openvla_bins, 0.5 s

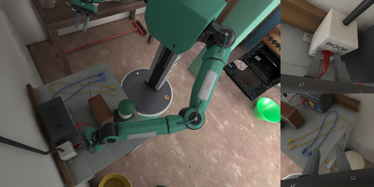R -304 -337 833, -31 91 29, -95 -31 -5, 30. L -308 258 794, -86 40 32, -44 -90 -4, 25. Base. Camera 923, 18 -43 -88

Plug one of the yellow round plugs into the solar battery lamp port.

127 145 128 141 122 106 69 147 118 117 128 128 128 57 128 128 128
